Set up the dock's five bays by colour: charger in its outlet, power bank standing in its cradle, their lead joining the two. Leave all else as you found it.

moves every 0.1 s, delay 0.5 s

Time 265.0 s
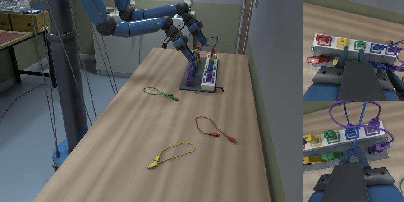C529 R557631606562577484475500403030e447581583 L578619637559579483474498403034e466584667

R492493501 L496500496503503499500
R486488502501499501500 L493500494505506498500
R482482502 L489500491508509496500
R479476497501500502500 L486500487509512495500
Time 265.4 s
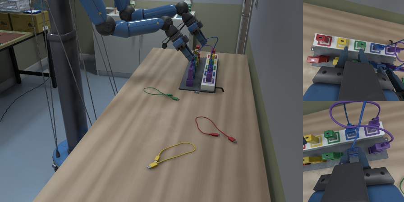C529 R556630606562577484475500403030e447581583 L578619637559579483474498403034e466584667

R479471490502500504500 L485500486510513495500
R482467481503500505500 L485500486511514495500
R485466474503500506500 L486500485511514494500
R487466468502500505500 L486501485511514494500
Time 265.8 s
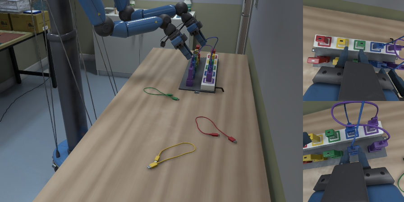C529 R552626607562577485476500403030e442583582 L576619635560578484468505405034e463585666

R489467464501501503500 L485501485511513495500
R489467462500501502500 L485501484511513495500
R489468462500500502500 L486501484511514495500
R488470461 L486502485511514495500
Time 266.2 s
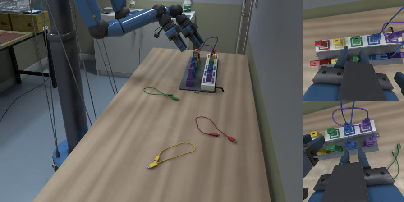C529 R543613601557581488476503403030e438584578 L569619629563576484450523416037e457586666

R487471460 L486503484511514495500
R486472460499500500500 L486502483511514495500
R486473460 L487503483510513495500
R485472460499500499500 L487504483510513494500
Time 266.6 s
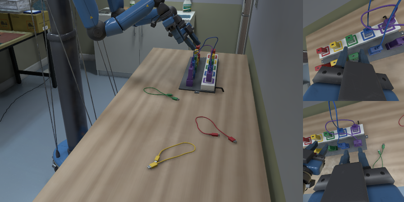C529 R538598586553584489476503403030e438585574 L563620622566573483437541434037e453587667

R485473461498500499500 L488504483511514494500
R486476465 L488504482511514495500
R488480471499500500500 L488505482511514495500
R492486479 L489506481511514495500
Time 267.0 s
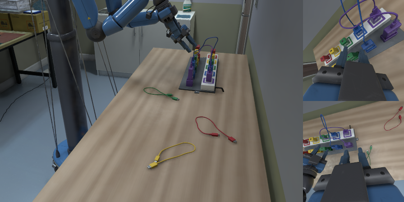C529 R532585568553584490477503403030e438585569 L557621615567571481429556456037e449587667

R496491487499500500500 L489506481511513495500
R498495494 L490506481510513495500
L490506481510514495500
L490506480511514495500
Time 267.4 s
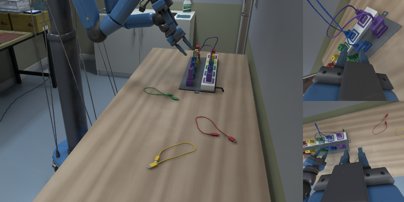C529 R527575553554583489477502403030e440584566 L552622608569569479428566479037e447588667

L491506480511514494500
L492507479511514494500
L492507479511514495500
L492507479511514495500
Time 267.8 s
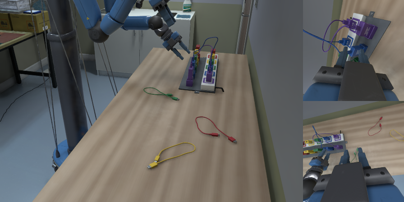C529 R524571547554583488477501403030e442584563 L547625599570568476431573505037e447588667

L492507480511513495500
L493507479510513495500
L494507479510514495500
L494508479511514495500
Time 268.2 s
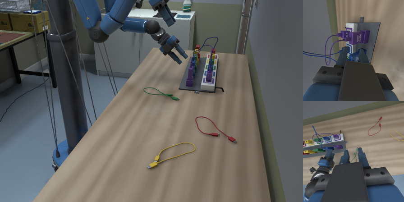C529 R524571547554583488477501403030e442584563 L543628589570566472444575535037e448587664

L494507479511514494500
L494508479511514495500
L495508479511513495500
L494508479511513495500
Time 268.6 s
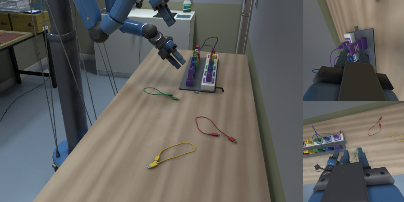C529 R524571547554583488477501403030e442584563 L540632580569565469459571558037e450587660

L494507479511514495500
L495507480511514495500
L495508481510514495500
L495508481510514494500
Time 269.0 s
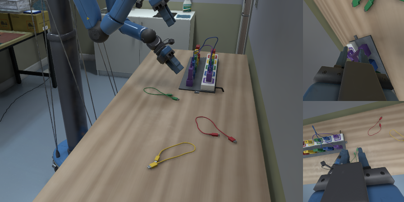C529 R524571547554583488477501403030e442584563 L538635570567566466479561576037e452585654

L495509481511514494500
L495509482511513495500
L495509483511513495500
L495509485511514495500
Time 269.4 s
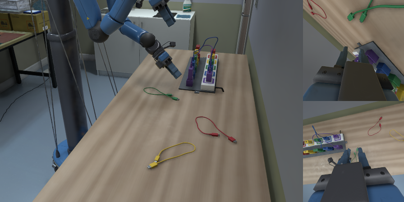C529 R524571547554583488477501403030e442584563 L536639562565566464498550587037e455584649

L496509486511514495500
L497509487511513495500
L497509489511513495500
L497509491510512495500
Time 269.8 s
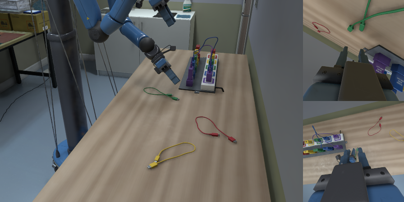C529 R524571547554583488477501403030e442584563 L533643553563567461523532592037e458580641

L498508493508510496500
L498506496505507498500
L499503498503505499500
L499501499502503499500
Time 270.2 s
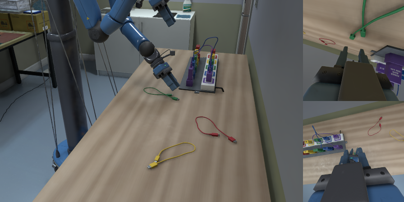C529 R524571547554583488477501403030e442584563 L532647546560569460544513589037e461577634

hold
L500500500
hold
L500500500500499500500
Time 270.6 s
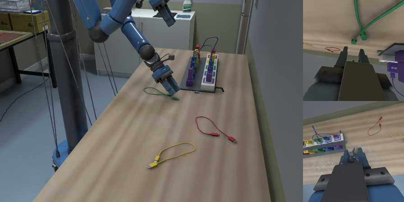C529 R524571547554583488477501403030e442584563 L531651544558571459556501583037e462575631

L500502500500496500500
L501505499500494500500
L501510498500494500500
L500512499500495500500
L500510500
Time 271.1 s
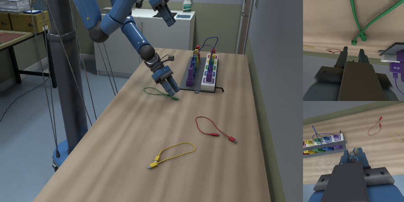C529 R524571547554583488477501403030e442584563 L531651544558571459558500582037e462574631

L500506500
hold
L499501501
hold
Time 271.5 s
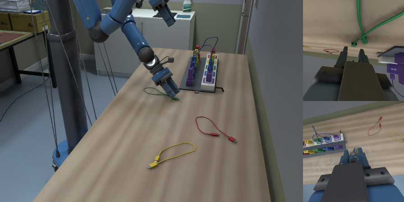C529 R524571547554583488477501403030e442584563 L531654543561571464551500586037e465569623

L500500500500500500463
hold
hold
hold
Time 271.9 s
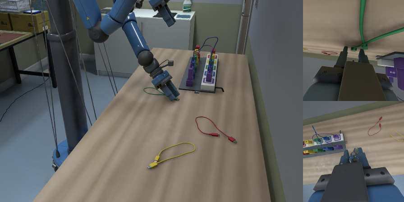C529 R524571547554583488477501403030e442584563 L531657543561571465550500587037e466566620

hold
R500500500
hold
hold
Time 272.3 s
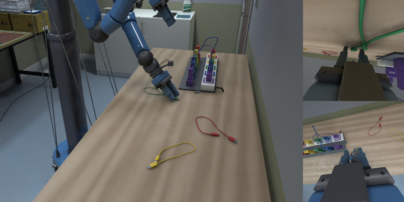C529 R524571547554583488477501403030e442584563 L531657543562571465550500587036e466566620

hold
hold
L500497500
L500494500499499500500
L500490501497497501500
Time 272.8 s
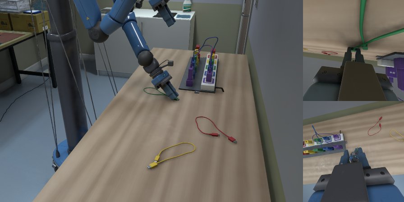C529 R524571547554583488477501403030e442584563 L531657543561571465550500587016e467565620

L499487502496494502500
L499485503494491503500
L498484504492489505500
L498484506490488506500
L498484507490487506500
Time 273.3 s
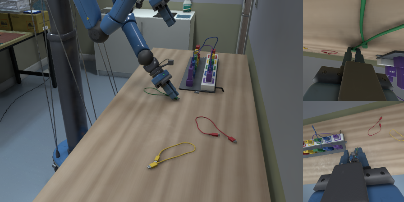C529 R524571547554583488477501403030e442584563 L531655543562571465549501587016e465568622

L498485508490486506500
L498484508490486506500
L497484509490486506500
L497484509489486506500
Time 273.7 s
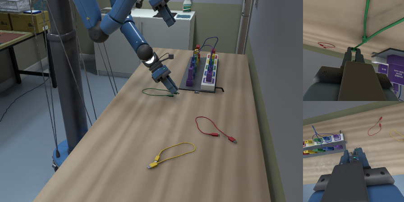C529 R524571547554583488477501403030e442584563 L531648545562571466535513593015e462573629

L497484510489486506500
L497484510490487507500
L497483511490487507500
L497484511490486507500
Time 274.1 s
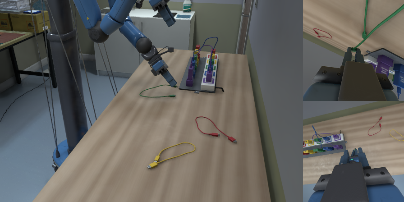C529 R524571547554583488477501403030e442584563 L530641548562572468513530594015e458578635

L497484511490486506500
L497484511490487506500
L496483511490487507500
L496483512490486507500
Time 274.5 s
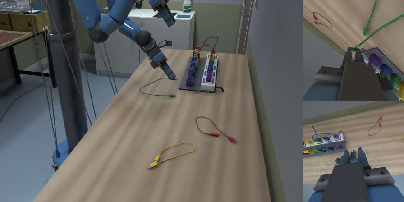C529 R524571547554583488477501403030e442584563 L528633553561573469487547587015e455581642

L496483512489486506500
L496483512489487507500
L496483511490487507500
L496483511490487507500
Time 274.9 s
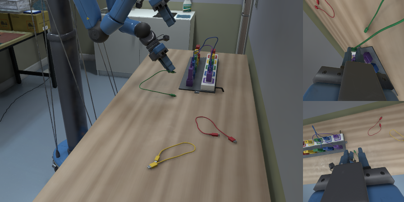C529 R524571547554583488477501403030e442584563 L526626558560575470464558574015e453583646

L496484512490487507500
L497483512490487507500
L496483512490486507500
L496483512490486506500
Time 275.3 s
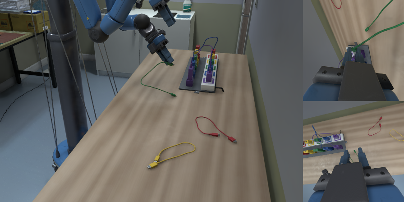C529 R524571547554583488477501403030e442584563 L524618564558576470445564554015e452584650

L496483512489487506500
L496483512489487507500
L496483512490487507500
L496482512490487507500
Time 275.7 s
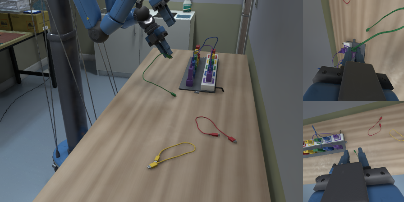C529 R524571547554583488477501403030e442584563 L523611569556577470429564530015e451585654

L496482512490487507500
L496483512490487507500
L495483512489487507500
R500500501500500500510 L496483512489486507500
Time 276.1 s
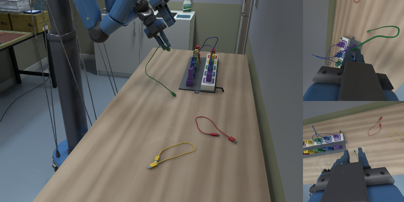C529 R524571547554583488477501403030e442584563 L521603574555578468419559504015e449586657

R499504504 L496483512490486507500
R498510508500499499500 L496483512490487507500
R496518515500498499500 L496482512490487507500
R493526522501497500500 L496482512490487507500
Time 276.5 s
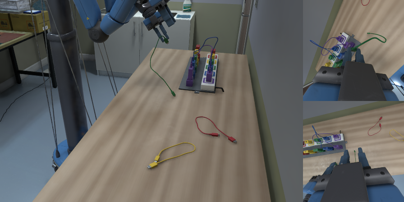C529 R524571547554583488477501403030e442584563 L519595580553578466415548478015e449587659

R492533527501497499500 L495482512489487507500
R491537530500497499500 L495483512489487507500
R490538532500496499500 L496483512490487507500
R490539532501496499500 L496483512490487506500
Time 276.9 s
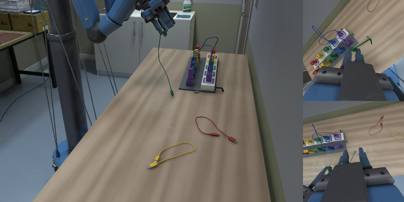C529 R523576550555583489478501402040e437585565 L517588585552578465418534454015e448587660

R490540531500496499500 L497485510491488506500
R489539531500496499500 L497487509492490505500
R489539530500496499500 L498491506494493504500
R488538529500496499500 L499495504497496502500
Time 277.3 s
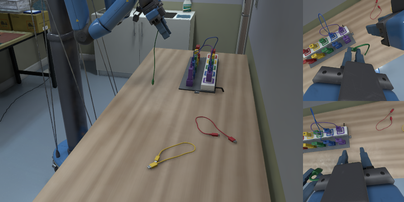C529 R519591564556582492484502401040e420588568 L515580591550578462426516434015e449587661

R489535527499497499500 L500497502499498501500
R491529522499497500500
R493521516499498500500
R496513510
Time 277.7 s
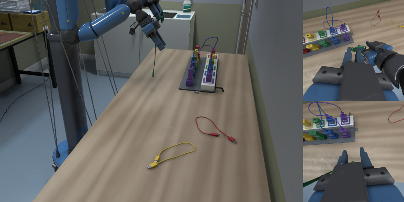C529 R515607576557582495488502401040e409588568 L514575594551576460436503423015e449587661

R498506504500499500500
R499501501
hold
hold
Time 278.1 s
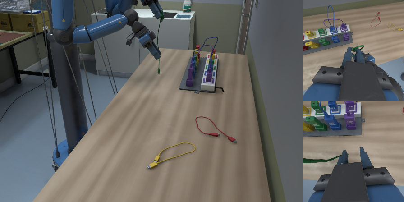C529 R511622587559581496493500400040e402587564 L514574595551577460438500421015e449587661

hold
hold
hold
hold
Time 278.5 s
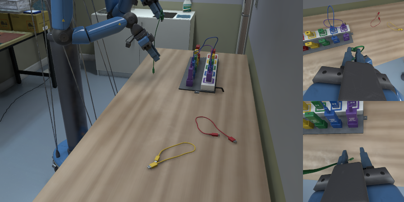C529 R510624588559581496494500400040e401587564 L514574595551577460438500421015e449587661

hold
hold
hold
R497500498
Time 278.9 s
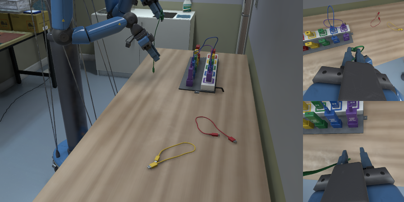C529 R510624588559581496494500400040e401587564 L514574595551577460438500421015e449587661

R494500497
R490500496500498500500
R486499496501495500500
R482499499501492499500
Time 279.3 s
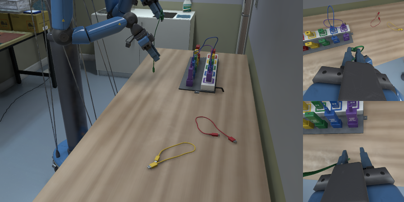C529 R510624588559581496494500400040e401587564 L514574595551577460438500421015e449587661

R480499502500489499500
R479500505500486499500
R479500507501485499500
R481499507501486500500
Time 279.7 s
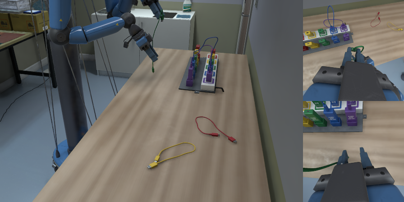C529 R506624587558581499498500400040e396586562 L514574595551577460438500421015e449587661

R485499506501489500500
R489500504501492500500
R493500502500495500500
R497500501500497500500
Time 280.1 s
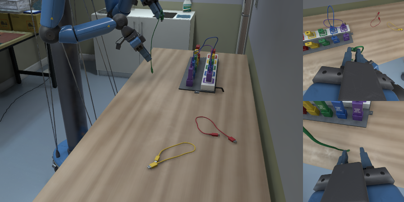C529 R497624588559580511517501402040e385583560 L514574595551577460438500421015e449587661

hold
hold
hold
hold
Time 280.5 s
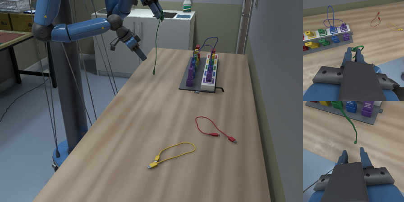C529 R491624590557580519530502405040e380581560 L514574595551577460438500421015e449587661

hold
hold
hold
hold
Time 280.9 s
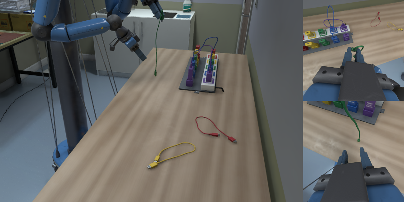C529 R491624590557580520531502405040e380581561 L514574595551577460438500421015e449587661

hold
hold
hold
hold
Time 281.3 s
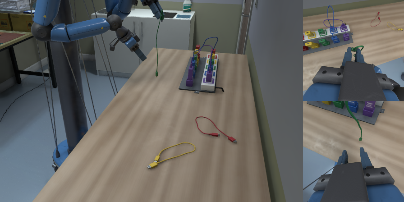C529 R491624590557580520531502405040e380581561 L514574595551577460438500421015e449587661

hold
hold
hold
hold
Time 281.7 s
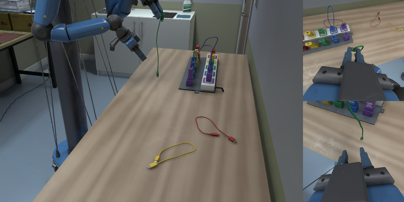C529 R491624590557580520531502405040e380581561 L514574595551577460438500421015e449587661

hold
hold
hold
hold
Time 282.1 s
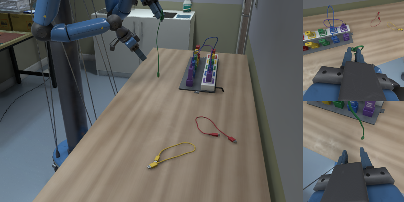C529 R491624590557580520531502405040e380581561 L514574595551577460438500421015e449587661

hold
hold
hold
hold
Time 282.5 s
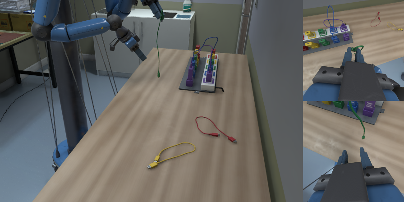C529 R491624590557580520531502405040e380581561 L514574595551577460438500421015e449587661

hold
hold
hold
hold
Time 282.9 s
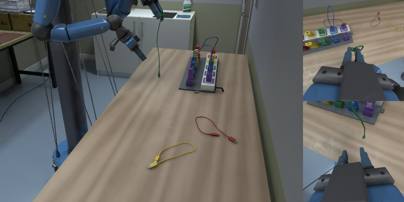C529 R491624590557580520531502405040e380581561 L514574595551577460438500421015e449587661

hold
R506507497500499500500
R513515493499498500500
R520523489499496499500
R525529486499495499500
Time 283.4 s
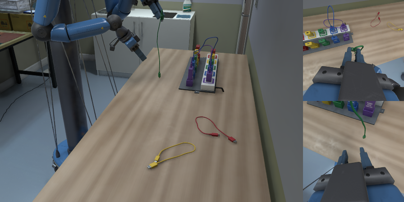C529 R491624590557580520531502405040e380581561 L514574595551577460438500421015e449587661

R527531485498495499500
R526529487498495500500
R523522493499496500500
R519513499
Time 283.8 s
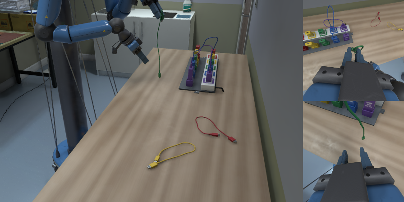C529 R497630587556580521534501406040e384583564 L514574595551577460438500421015e449587661

R514507503
R509503504
R504501503
hold
